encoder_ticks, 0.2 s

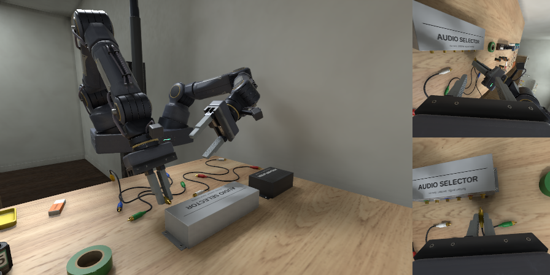R joints -8 59 -12 79 0 22 -9, 639 -137 838, 35 17 -92, 17 -98 -12, 11. L joints 21 71 52 70 -22 43 21, 624 -24 949, 13 -80 -59, 10 -58 81, 65. Torso joints 541. Camera 1075 -301 1061, -83 53 -17, 54 84 0
1953,2718,1911,2952,2053,2296,1950,11,2288,2856,2640,2840,1798,2538,2286,65,541

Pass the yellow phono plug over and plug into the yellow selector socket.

1884,2749,1831,2955,2031,2273,2001,0,2288,2856,2640,2840,1798,2538,2286,65,541
